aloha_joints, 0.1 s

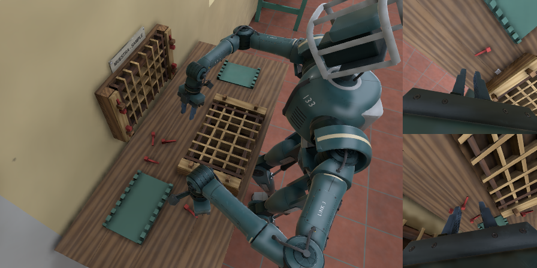R joints 82 29 -84 89 -99 77 7, 528 -70 154, 15 21 -97, -80 60 0, 40. L joints 93 70 -96 109 -90 87 -126, 420 340 172, 0 0 -100, 26 -97 0, 18. Torso joints 413. Base. Camera 385 664 1039, 7 -58 -81, -99 -13 1
[1.629, 1.220, -1.667, 1.903, -1.565, 1.524, -2.199, 0.16, 1.425, 0.506, -1.471, 1.554, -1.725, 1.339, 0.115, 0.36, 0.413, 0.000, 0.000, 0.000]

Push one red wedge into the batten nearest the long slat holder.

[1.628, 1.220, -1.667, 1.902, -1.564, 1.523, -2.200, 0.16, 1.433, 0.345, -1.487, 1.359, -1.816, 1.337, 0.427, 0.36, 0.413, 0.000, 0.000, 0.000]
